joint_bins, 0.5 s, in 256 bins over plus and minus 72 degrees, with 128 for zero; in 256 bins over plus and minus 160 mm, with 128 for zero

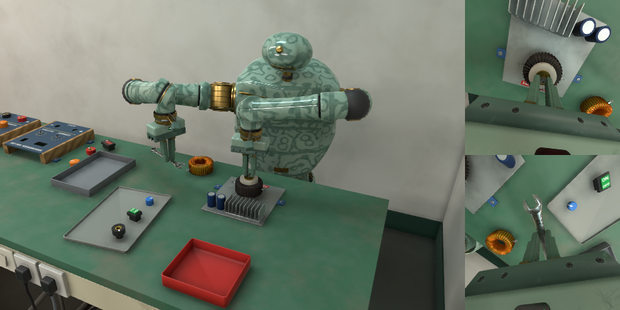R joints 136 73 -92 117 -123 129 -52, 499 -353 131, 0 0 -100, 77 -63 0, 13. L joints 134 -4 -96 91 -101 99 -128, 478 -97 87, -1 -1 -100, -17 -99 1, 12. Torso joints 73. Base. Camera 1553 11 694, -88 -13 -45, -15 99 0

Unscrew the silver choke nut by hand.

128 128 128 128 128 128 128 0 127 128 129 128 126 130 167 0 128 128 128 128
